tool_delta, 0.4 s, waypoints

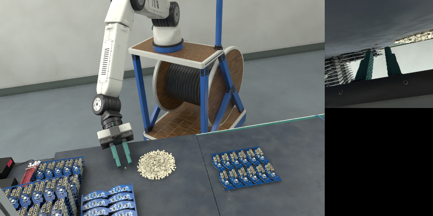R -179 577 568, 31 46 -83, 94 0 35, 24. Camera 601, -5 56 83, 100 10 0

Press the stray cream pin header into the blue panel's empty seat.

R511500506501499500486
